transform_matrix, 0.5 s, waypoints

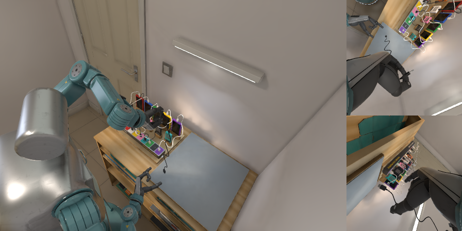R 398 -154 929, 100 -6 -8, 6 100 0, 57, tips 16 -1 124, 16 99 125, 6 43 74. L 484 -94 1304, 100 3 0, -1 7 100, 0, tips 18 -37 106, 19 -54 108, 6 -45 63. Base. Camera 131 -503 1843, 50 50 -71, 77 -63 9
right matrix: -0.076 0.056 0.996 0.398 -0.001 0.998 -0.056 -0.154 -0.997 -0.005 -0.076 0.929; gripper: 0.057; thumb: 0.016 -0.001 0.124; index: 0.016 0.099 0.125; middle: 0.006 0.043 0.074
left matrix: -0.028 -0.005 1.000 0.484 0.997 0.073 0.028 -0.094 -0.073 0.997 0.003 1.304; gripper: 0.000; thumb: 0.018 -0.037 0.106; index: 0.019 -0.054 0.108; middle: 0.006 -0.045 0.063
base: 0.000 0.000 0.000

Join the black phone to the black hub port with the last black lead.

right matrix: -0.402 0.020 0.915 0.409 -0.001 1.000 -0.022 -0.156 -0.916 -0.010 -0.402 0.913; gripper: 0.034; thumb: 0.015 0.014 0.124; index: 0.015 0.082 0.125; middle: 0.006 0.044 0.073
left matrix: -0.028 -0.002 1.000 0.479 0.997 0.079 0.028 -0.087 -0.079 0.997 -0.001 1.276; thumb: 0.018 -0.046 0.102; index: 0.022 -0.043 0.099; middle: 0.006 -0.045 0.062
